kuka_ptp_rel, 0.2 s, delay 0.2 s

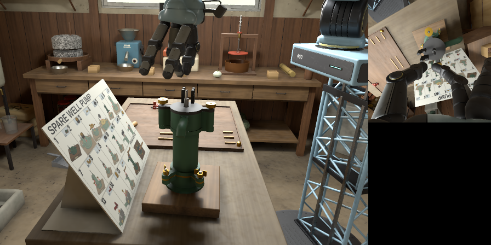R joints -38 32 -24 98 15 54 -41, 694 238 1234, 0 -1 -100, 65 76 0, 9, tips 0 -17 176, 30 125 157, 0 15 178, -30 125 157. Torso joints 707. Base. Camera 859 985 1392, -21 -90 -37, -98 21 2

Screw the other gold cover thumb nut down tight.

PTP_REL {A1 2.38, A2 -0.33, A3 2.93, A4 -0.07, A5 -1.58, A6 -0.40, A7 -15.80}
GRIP(9.2)
